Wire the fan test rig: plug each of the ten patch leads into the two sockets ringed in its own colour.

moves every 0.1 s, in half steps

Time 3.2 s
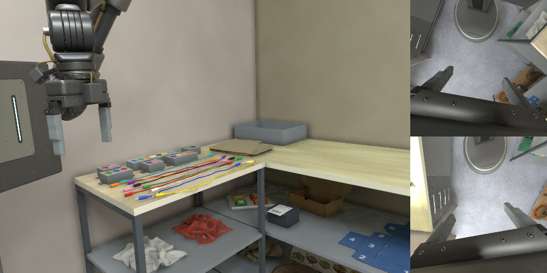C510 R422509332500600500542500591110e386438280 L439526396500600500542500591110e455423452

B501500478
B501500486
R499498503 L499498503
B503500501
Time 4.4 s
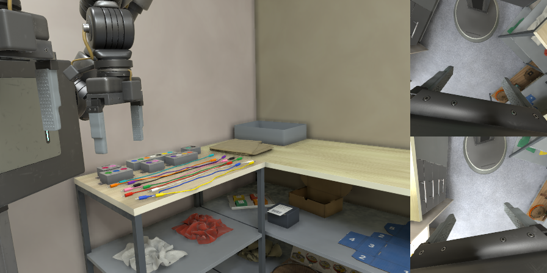C510 R449509330500600500533500594110e414438275 L459526396500600500533500594110e470423451

B552502546
B556502550
B560503552
R501500504 B564503555
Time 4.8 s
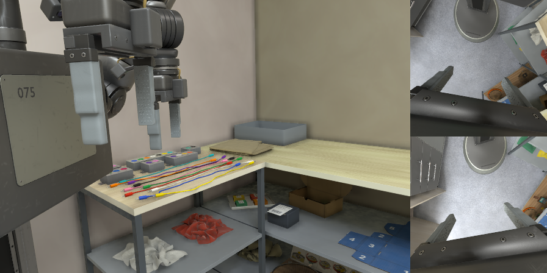C510 R481509334500600500519500598110e452438275 L482526401500600500519500598110e483423457

L500500502 B567504558
B570504560
B572504562
B574504563
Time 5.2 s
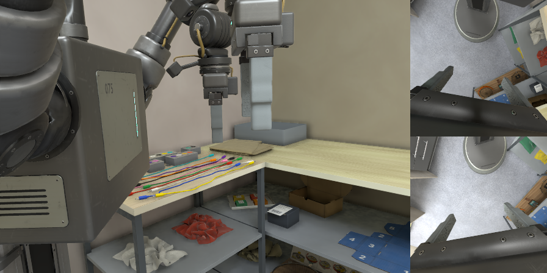C510 R519509345500600500502500600110e499438282 L508526411500600500501500600110e499423466

B577505567
B578505568
B578505567
B579505567
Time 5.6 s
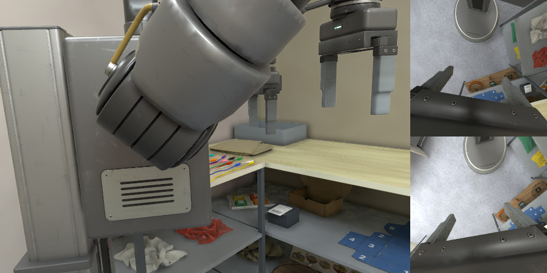C510 R557509366500600500482500598110e550438299 L534526428500600500482500598110e514423480

B579505568
B577505566
B577505566
B576505565
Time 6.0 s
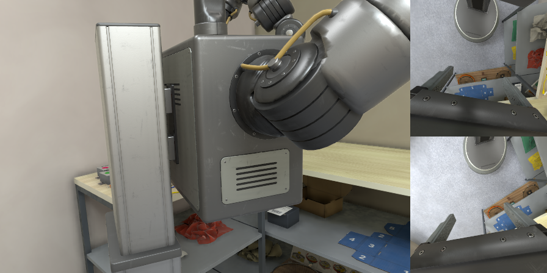C510 R591509393500600500463500593110e598438327 L556526450500600500463500593110e527423497

B574505563
B571505561
B569505558
B565504554
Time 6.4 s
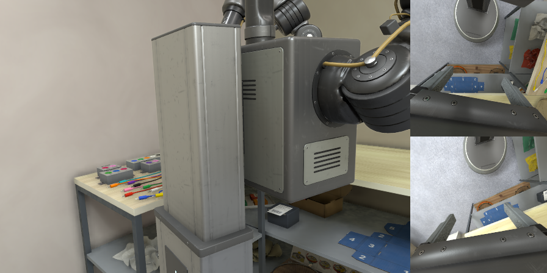C510 R617510423500600500447500585110e636438360 L572526473500600500447500585110e535423515

B561504550
R497498498 B558503548
B554503544
B548503539
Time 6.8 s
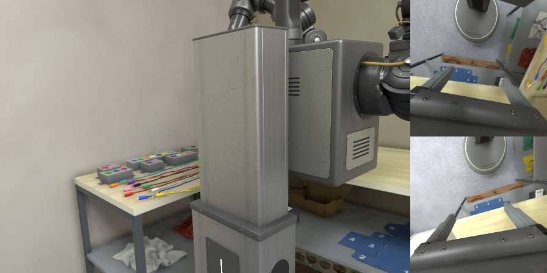C510 R634509451500600500436500577110e662438391 L582526493500600500436500577110e540423530

B544502537
B538502529
B534501525
B528501520
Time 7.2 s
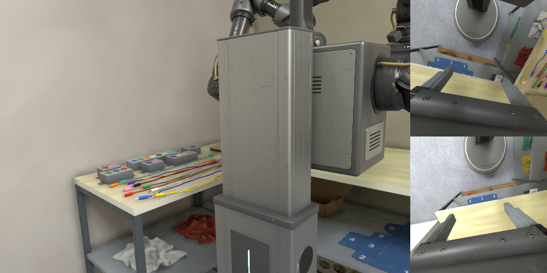C510 R642509470500600500429500570110e677438415 L587526508500600500429500570110e541423541

B522501514
R499498496 L500498497 B516501511
R497498494 B510501507
B505501503
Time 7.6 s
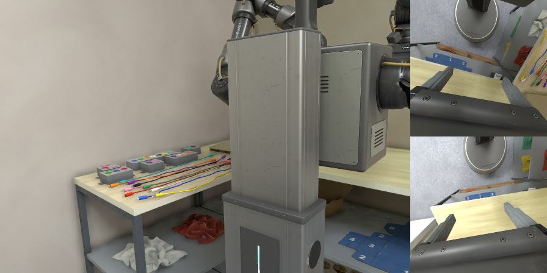C510 R646509477500600500427500568110e683438425 L590526513500600500427500568110e543423545

hold
L499500499
hold
hold
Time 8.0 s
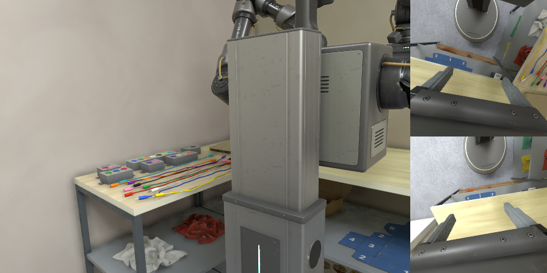C510 R646509476500600500427500568110e683438425 L590526513500600500427500568110e543423546

hold
hold
hold
hold
B500500501
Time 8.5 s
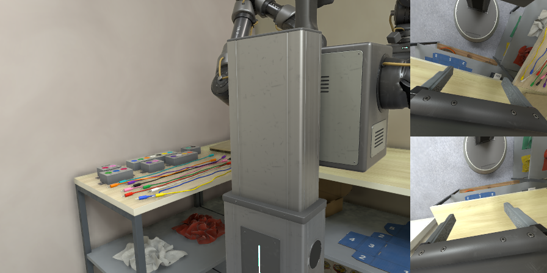C510 R646509477500600500427500568110e683438426 L589526513500600500427500568110e543423546

B501500505
B502500513
B503500521
B505500528
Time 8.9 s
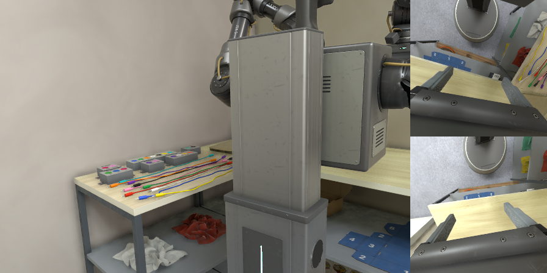C510 R645509480500600500425500566110e684438430 L587526514500600500424500566110e540423546

B506500535
R500500503 L498500501 B507500541
B507500547
B509500554
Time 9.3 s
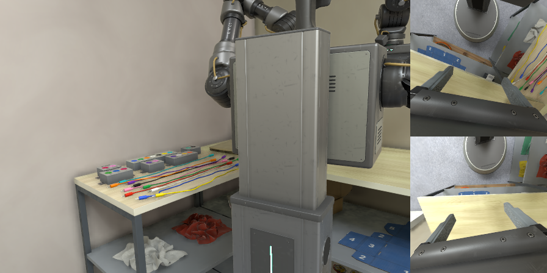C510 R642509491500600500418500558110e686438448 L582526519500600500418500558110e530423545

B509501561
R497500502 B510501566
L498500501 B511501571
B512501574
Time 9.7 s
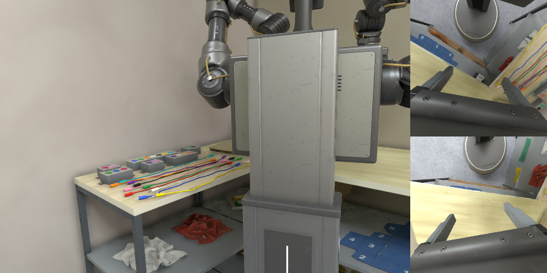C510 R633509511500600500408500540110e685438476 L568526527500600500408500540110e513423542

B512501579
B512501582
B513501585
B513501586
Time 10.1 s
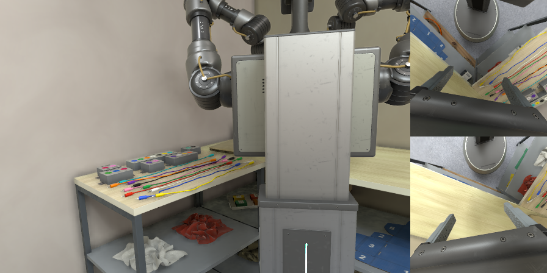C510 R620509529500600500402500520110e677438509 L553526531500600500402500520110e494423534

L498500500 B514501588
B514502589
B514502588
B513502587
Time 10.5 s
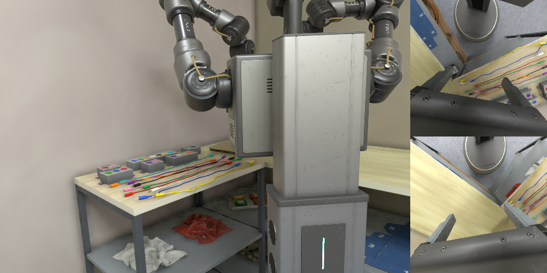C510 R596509550500600500400500492110e659438543 L531526532500600500400500492110e476423520

B513502584
B512502585
B512502581
B512502579
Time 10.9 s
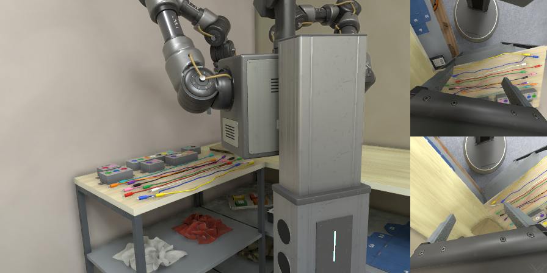C510 R572509561500600500405500468110e635438569 L514526528500600500405500468110e463423503

B511502574
B510502569
B510502565
B509502560
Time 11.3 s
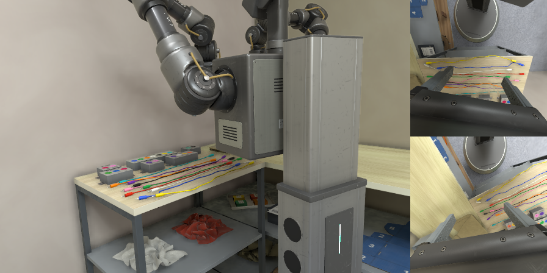C510 R553509565500600500412500452110e610438587 L501526523500600500413500452110e455423487

L500500500 B508502552
B506502546
B505502540
B504502534
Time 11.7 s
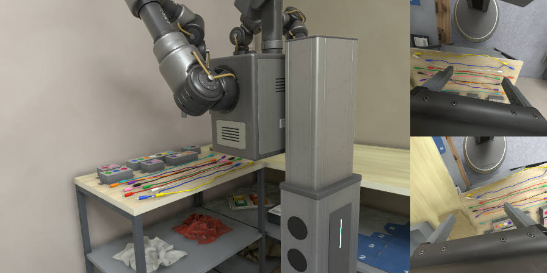C510 R536509566500600500421500439110e592438595 L491526516500600500421500438110e452423475

R503498500 B504502528
L502500501 B502501520
R502500501 B501501512
hold
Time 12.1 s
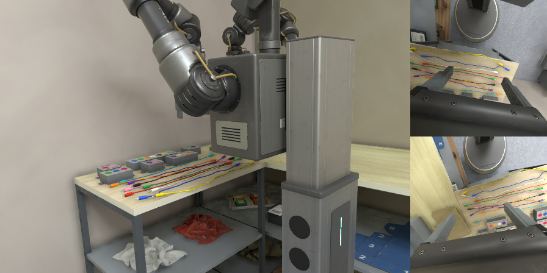C510 R530509566500600500425500434110e585438598 L488526513500600500425500434110e451423471

hold
hold
R500500500
hold
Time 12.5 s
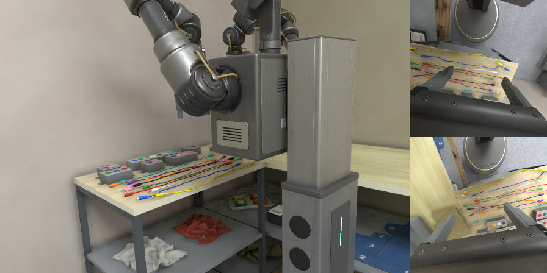C510 R530509565500600500425500434110e584438598 L488526513500600500425500434110e451423470

hold
hold
R497506506500518500460e507490493 L493502502500482500460 B500500500
R492512515500540500460e512480484 L482506502500462500460
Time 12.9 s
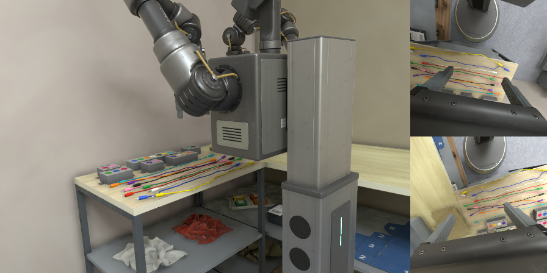C510 R530510566500600500423500436108e585437598 L488526513500600500428500431109e451423470

R486518525500562500460e514472475 L469512504500440500460
R482524532500578500460e504486484 L461516508500424500460
R479530538500592500460e492506503 L454518509500410500460
R478534542500600500460e483522519 L450520511500400500460
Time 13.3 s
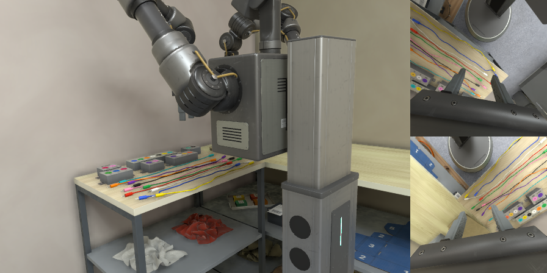C510 R527513571500600500403500474057e585435595 L482528514500600500462500408058e447426470

R477536544500604500473e480526522 L447520511500396500469
R475536545500608500500e478528524 L445520512500394500500
R475536542501608501500e478528521 L445520510500396500500
R475534542501608501500e481514509 L445520510500396500500
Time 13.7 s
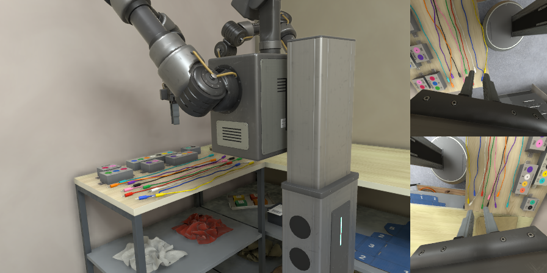C510 R522522581500600500415500553023e581440599 L470533517501600500540499408020e441429469

R475536542500606500500e480510507 L447520511501396501500
R475534542500608500500e479518511 L447522511500394503500
R475536542500606500500e477530520 L450522511499394501500e459536503
R475536542501606501500e476534521 L448522512500396500500e453542501
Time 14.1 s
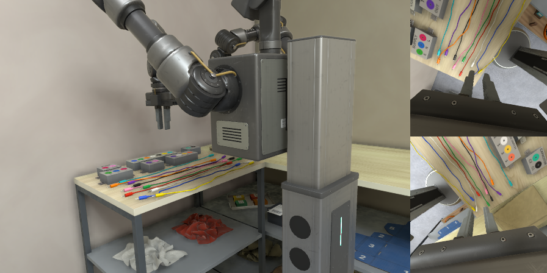C510 R517529589500600499473501596023e576444602 L459537519500600500591500458020e435434470

R474538541501608501500e476534521 L448522512500396500500e460536499
R475538539500606500500e475536518 L447522511500396500500e463540499
R476538538500606500500 L450522511500396500500e459546501
R475538539500608500500 L450524511500394503500
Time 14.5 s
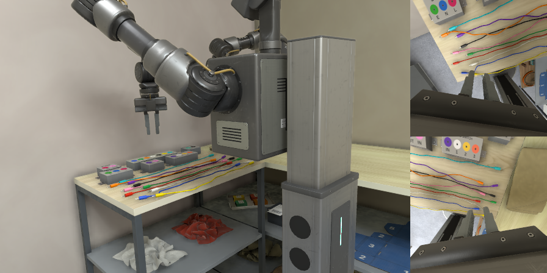C510 R512536597500600499545501589023e571451606 L449542521501600500596499529020e427443469

R473540538500608500500e474530511 L448526512500396503500
R476542538500606500500e475522504 L448526512500396500500
R478540536501606499500 L450524511500396500500
R478540534501604499500 L451526509500396500500
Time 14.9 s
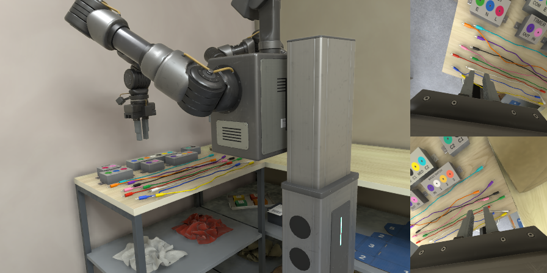C510 R507545605500600499594500535023e566457608 L438547524501600500552500585020e422450470

R476544535501594501500 L452528511500394500500e469552504
R476546535503576500500 L451530512500396500500
R479548535510554498500 L452532511499408501500
R480546533520536493500 L452534511500426503500
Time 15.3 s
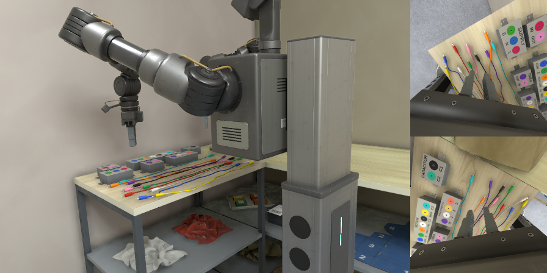C510 R502554612501600502598499481023e560466610 L429553526501600500485500599020e416459470

R485548532525524490500 L457534509497448506500
R485550532526522489500 L455536508496466510500
R486552530525522490500 L458540508494474513500
R489554527525524490500 L459542509494476513500
